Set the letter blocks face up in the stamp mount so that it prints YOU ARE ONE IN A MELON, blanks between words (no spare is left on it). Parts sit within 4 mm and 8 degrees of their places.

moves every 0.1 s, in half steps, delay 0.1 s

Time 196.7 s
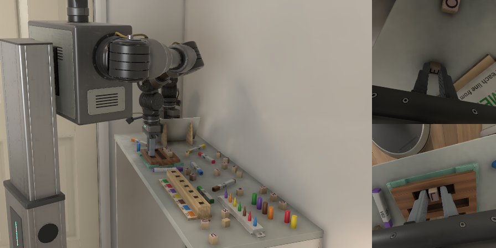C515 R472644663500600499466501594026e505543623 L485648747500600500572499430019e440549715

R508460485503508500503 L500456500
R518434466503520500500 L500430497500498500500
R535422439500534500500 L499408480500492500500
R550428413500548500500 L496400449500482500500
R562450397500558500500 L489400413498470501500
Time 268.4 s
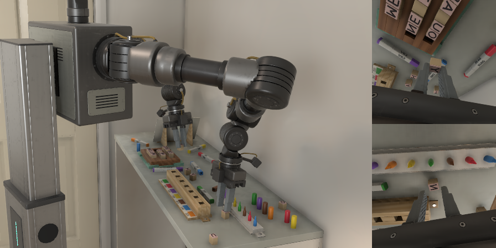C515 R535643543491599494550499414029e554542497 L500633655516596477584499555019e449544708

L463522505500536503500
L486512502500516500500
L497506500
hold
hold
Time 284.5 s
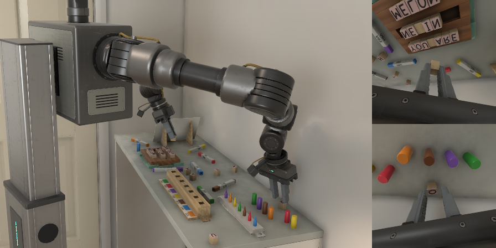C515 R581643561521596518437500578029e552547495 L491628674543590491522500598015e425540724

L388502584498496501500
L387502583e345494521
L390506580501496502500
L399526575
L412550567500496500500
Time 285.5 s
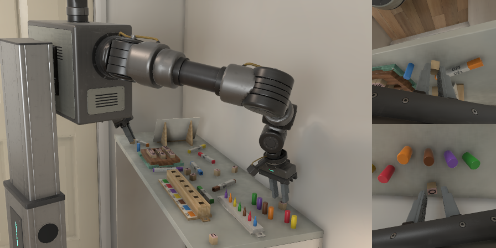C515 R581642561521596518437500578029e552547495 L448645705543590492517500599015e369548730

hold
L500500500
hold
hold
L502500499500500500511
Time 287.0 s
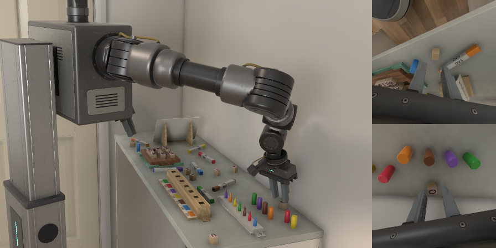C515 R581642560522596518437500578029e552547495 L448636705536592486538499592029e371542731

L503486503517592523500e597456509
L503496503520594520500
L500500503523594517500
L500506503526592512500
L500516503525590508500
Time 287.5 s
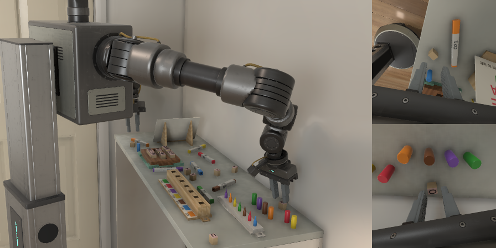C515 R581643561521596518437500578029e553547495 L449633706506599486593500535029e393533732

L501532502521578503500e552518493
Re500500500 L501544502517558501500e535532494
L501544502510536499500
L498530501504516499500
L498516501
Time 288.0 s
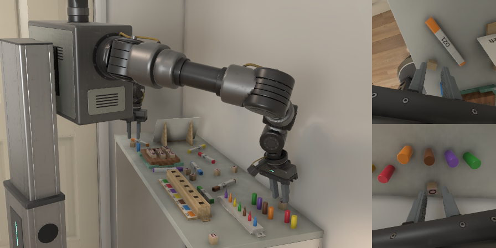C515 R581643561521596518437500578029e553547495 L449642707499600499599501483029e405537731

L500504500502500499500
hold
hold
hold
L497508500
L494514500500502500500
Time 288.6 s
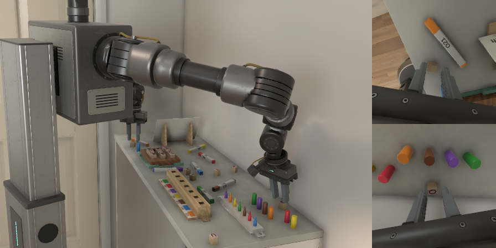C515 R581643561521596518437500578029e553547495 L449643707500600500598500482029e405538730

L494520500
L497520500
L499516498
hold
L500502500
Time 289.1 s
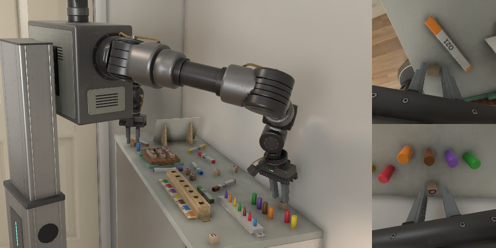C515 R581642561521596518437500578029e553547495 L448648706500600500598500481029e406541730

L500500500
L500500500500500500479
hold
hold
hold
hold
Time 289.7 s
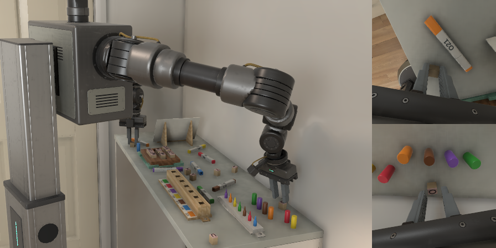C515 R581642561521596518437500578029e553547495 L448648706500600500598500481019e406542730

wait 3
L500490500
L500474500
L500448500
L503430495500498500500
L517436480500490500500
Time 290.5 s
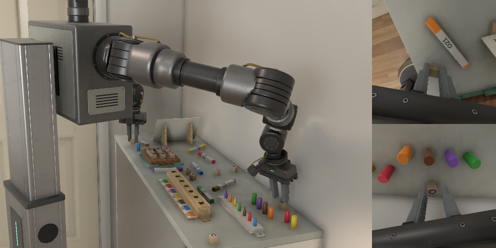C515 R581643561521596518437500578029e553547495 L448643706500600500598500481019e404538731

L536456462498480501500e542472491
L562478437498466501500e581488478
L584492416500456500500e612496465
L590502405500452500500
L590506405499452498500
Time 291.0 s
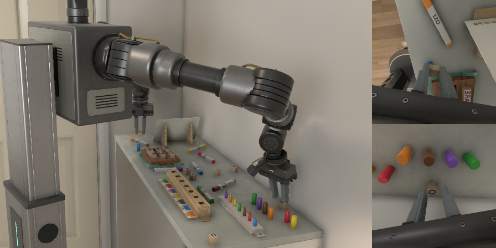C515 R581642561521596518437500578029e552547495 L459633695500600500600500504019e419532727

L569518423500460500500
L550520445500470500500
L528518471499484498500
L511512488499494498500
hold
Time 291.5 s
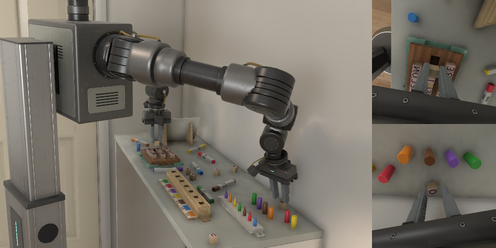C515 R581643560521596518437500578029e553546496 L476636677500600500594500534019e439538716

hold
hold
hold
R502502499499508498500 L498506501
R504504499499516498500 L498514501
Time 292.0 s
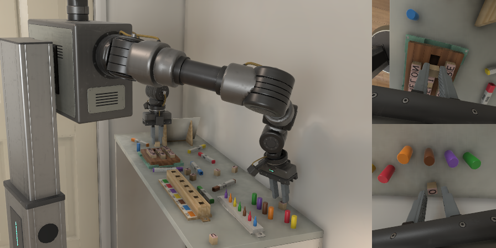C515 R581642560521596518437500578029e553546496 L476637677500600500594500534019e440539716

R504508499500518500500 L498520501
R504514499500514500500 L500520500
R503518500500508500500 L500516497503500500500
R500520500 L500514497
R499514498 L500512497
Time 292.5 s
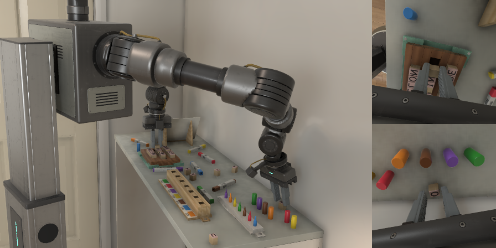C515 R582645560524596514447501585029e553548498 L476641677500600500594500534019e440542715

R499508498500500500479 L500512497
L499510498
L500508500
hold
hold
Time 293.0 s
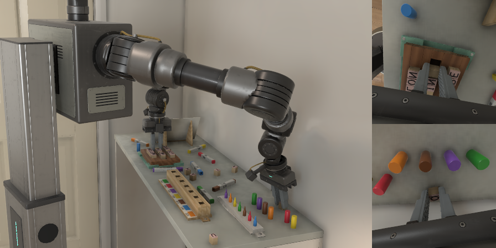C515 R582647560524596514447500585019e553549498 L476644677500600501594500534019e441544715

hold
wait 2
L500500500499500498510
L500500500500500500507
L500500500500500500500
hold
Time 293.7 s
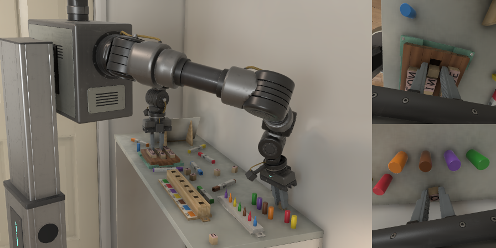C515 R582647560524596514447500585019e553549498 L476644677500600500594500534029e441544715

R500494500 L500494500
R500482500 L497484500
R500460500 L485462510500500500503
R498432501500498500500 L464436523
R485428513500494500500 L437420540
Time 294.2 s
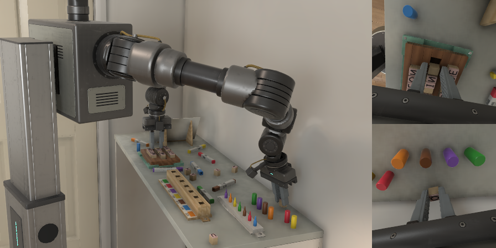C515 R582644560524596515447500585019e553548497 L476640677500600500594500534026e440542716

R465444533498486501500e503486497 L410418558e401432553
R440468556498476501500e515488530 L390438572e375442556
R417488581498468501500e525494555 L384466577498500501500
R404498594500462500500e527506572 L383490575
R398500599500458500500e527512582 L384498577
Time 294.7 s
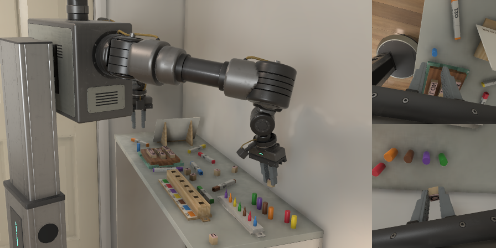C515 R571632570521596518434500575019e555543501 L453624691501600500594499534029e413528728

R396500596500458500500e525514594 L385500574
R396500596500458500500e522514607 L388500572
R396500596501458502500e514514616 L400500564
R397500598500458503500e510512623 L422502550
R398500597498458501500e501514631 L452502533
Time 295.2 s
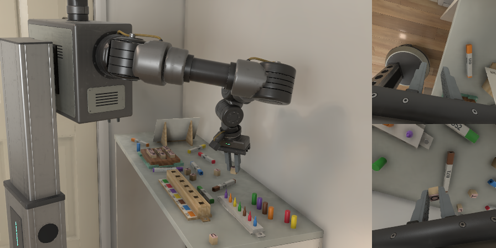C515 R544632596513596524411500546019e561547527 L424623710500600500594500534029e374529732

R398502599500458500500e490514637 L479500515
R397502598501458502500e479510636 L494498505
R398500597501458502500
R398498597500458500500
R396498596500458500500
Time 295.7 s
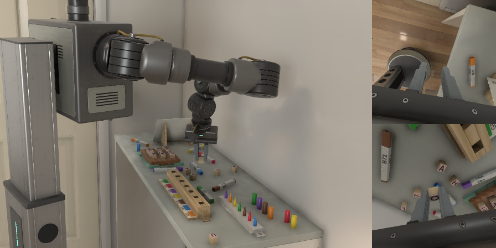C515 R518632621503596527400500510019e558549561 L418624714500600500594500534029e365530730

R397500598500458500500
R400504595501460502500
R411510583501464502500e441506592 L502500499
R428518566501470502500e447510571
R455520543502480499500
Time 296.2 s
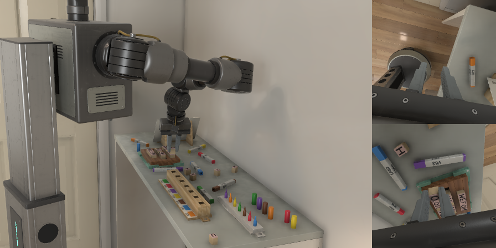C515 R492633645492596526403499474019e543552590 L418624714500600500594500534029e365530730

R480516520
R494508505
hold
hold
hold
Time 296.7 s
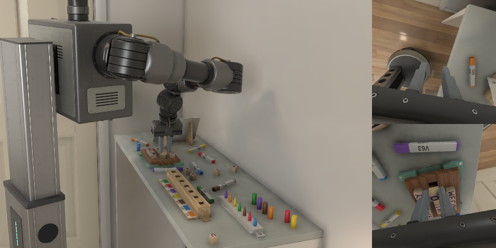C515 R485636651491596526406500466019e538555596 L418624714500600500594500534029e365530730

hold
R503506500
R503510500
R501514502
R500514503
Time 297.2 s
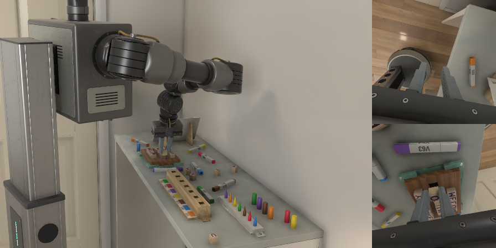C515 R486638651491596526406500466019e538555596 L418624714500600500594500534029e365530730

R500512503
R497510503
R498508501
R500508500
R501508502
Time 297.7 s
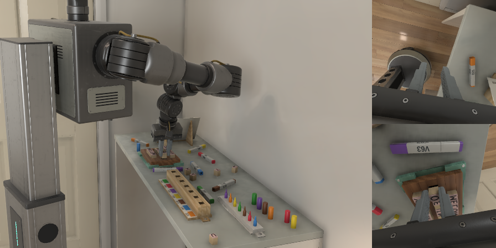C515 R485641652491596526406500466019e537558596 L418624714500600500594500534029e365530730

R500510500
R500512500
R499512498
hold
hold
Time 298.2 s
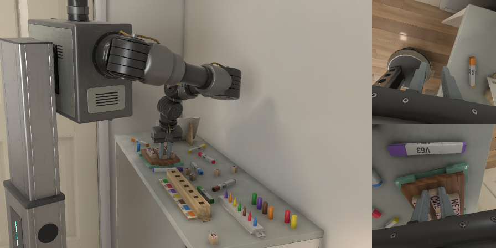C515 R486643652491596526406500466019e537560596 L418624714500600500594500534029e365530730

hold
R500500500500500500510
R500500500498500501507
hold
hold
R502494499
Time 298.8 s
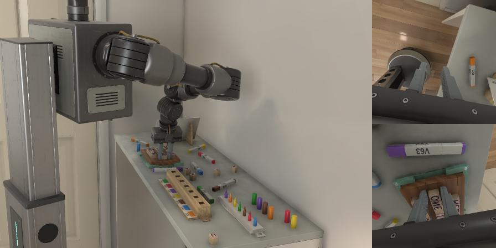C515 R485644652490596525406499466026e536560596 L418624714500600500594500534029e365530730

R502486499
R508468491499496498503
R518448475493490498500
R535442452485482494500e525432492
R554456428477472488500e525412492
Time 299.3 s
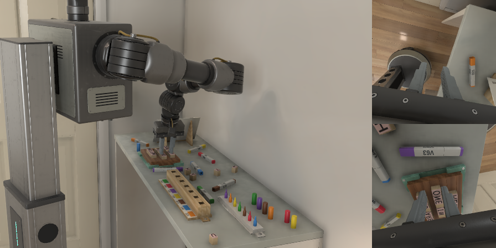C515 R488636649490597522408499462029e539555595 L418624714500600500594500534029e365530730

R569474408471466485500e522412489
R574490398469464482500e517420489
R574506398470462481500e511446491
R573520401472462479500e508470494
R564538412476468481500e498484501
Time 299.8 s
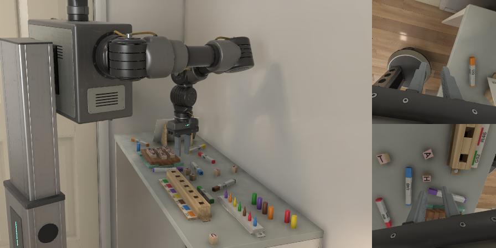C515 R505632625503600497424500435029e544536593 L418624714500600500594500534029e365530730

R546550437483478483500e492504512 Le500504500
R529550463488486489500e490520513
R514536483 Le500500500
R502518493499498498500
R499504498
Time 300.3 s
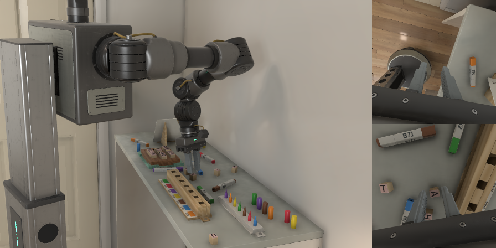C515 R514642613513598487434499425029e543537593 L418624714500600500594500534029e365531730

hold
hold
hold
R501508502
R504514502500502500500
R503520500
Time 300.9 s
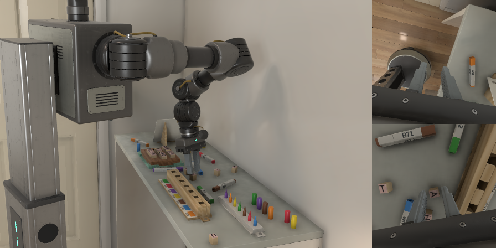C515 R514643613514598487434500425029e543538594 L418624714500600500594500534029e365530730

R502520499
R500516500
hold
R500502500
hold
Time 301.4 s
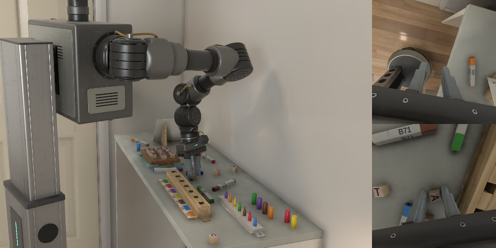C515 R515647614514598487433500425029e543542594 L418624714500600500594500534029e365530730

R500500500500502500479
hold
hold
hold
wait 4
R500490497
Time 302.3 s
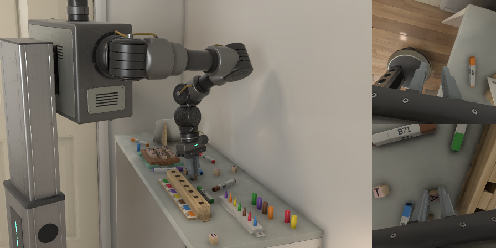C515 R515648614514598487433500426019e543542594 L418624714500600500594500534029e365530730

R499476498
R500452500500498497500
R498434504500496497500
R490436513500484500500
R482452528498468501500
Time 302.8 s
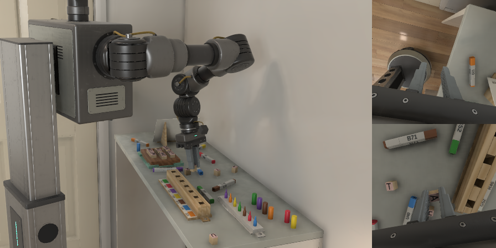C515 R514637614515598488435501424019e543535594 L418624714500600500594500534029e365530730

R470474551498444501500
R460490570500422500500e450482555
R452500580500410500500e441490560
R450500584500406500500e443490553
R449500585500404500500e449492545
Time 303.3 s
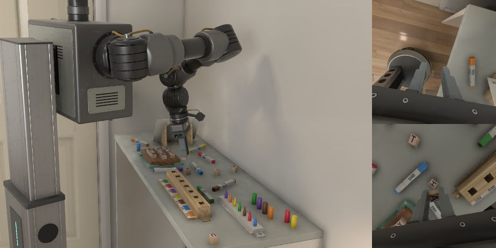C515 R505632630519598497489499401019e534528604 L418624714500600500594500534029e365530730

R450500584500404500500e456496537
R450500584501402502500e469514526
R450502584501402502500e471514522
R452500585500404500500e479520518
R449500585500404500500e474518519
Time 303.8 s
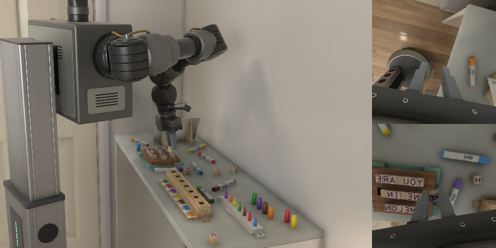C515 R492633651514598512568499427019e523529613 L418624714500600500594500534029e365530730

R450500584500404500500e477524517
R449504582501402502500e471528519
R452502583501404502500e467530520
R454508578501410502500e461538522
R464516562500428500500e460536518
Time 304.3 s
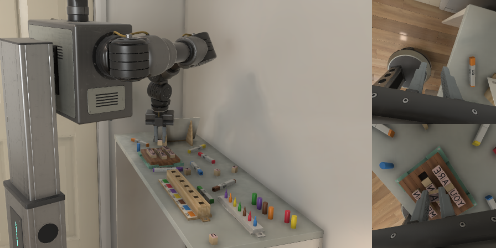C515 R479633673500598518600500503019e515535618 L418624714500600500594500534029e365530730

R474520543502448499500e461524520
R488518523502472499500
R496510508501488502500
R500504500
R500502497500500500500
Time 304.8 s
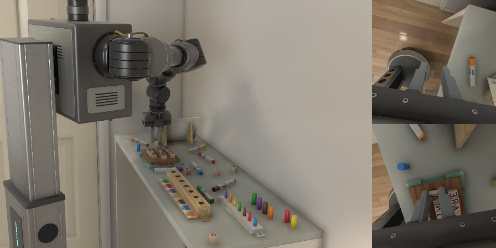C515 R474637681494598518594500535019e507541622 L418624714500600500594500534029e365530730

hold
hold
R500498500
hold
hold
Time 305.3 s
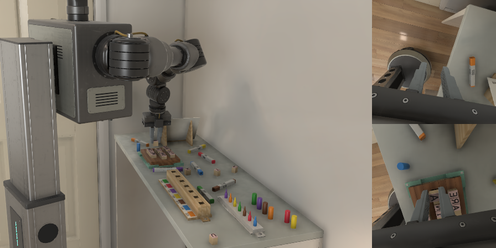C515 R474637681494598518594500535019e507541622 L418624714500600500594500534029e365530730

R502498499
hold
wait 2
R502506499
R503510500501500502500
R502514499
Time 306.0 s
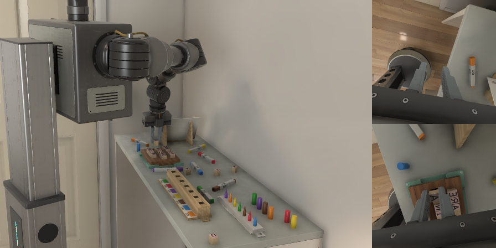C515 R475637681494598518594500535019e507541622 L418624714500600500594500534029e365530730

R502512499
R502512496
R500510494
R500508494
R500508497
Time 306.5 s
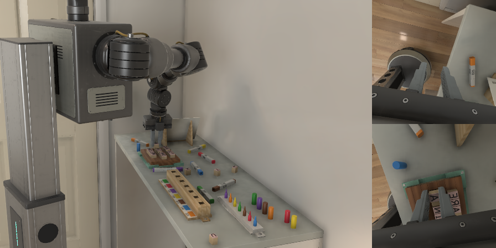C515 R475640680493598518594500535019e508543621 L418624714500600500594500534029e365530730

R500510500
R500512500e499514498
R500510500e502520496
R500510500e500520497
Re500510497
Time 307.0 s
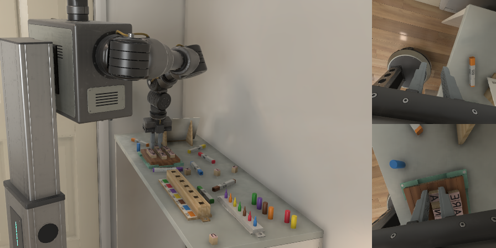C515 R475643680493598518594500535019e508546621 L418624714500600500594500534029e365530730

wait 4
R500502500
hold
hold
R500504500500500500510
R500504500500500500507
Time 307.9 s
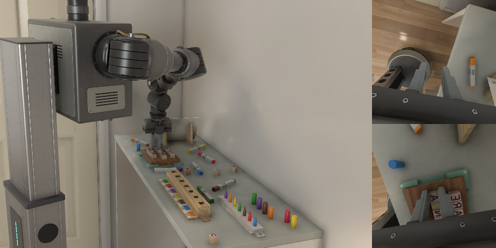C515 R475644680493598518594500535019e508547621 L418624714500600500594500534029e365530730

hold
hold
R500494500
R500482497
R506458482495500497524
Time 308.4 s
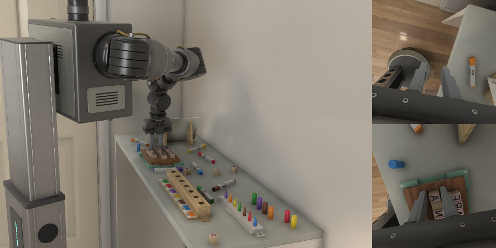C515 R475643680493598518594500535026e508547621 L418624714500600500594500534029e365530730

R515432459485500494500
R522412439478500492500
R524406432475500492500
R519418445478500492500
R513444468
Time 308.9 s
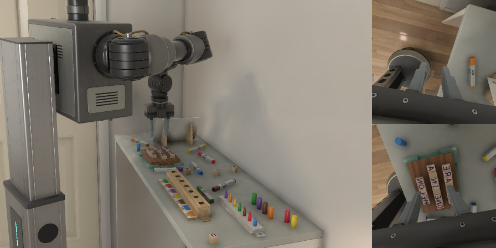C515 R479624668499600504594500535050e512533620 L418624714500600500594500534029e365530730

R505470488
hold
hold
R499500498
hold
hold
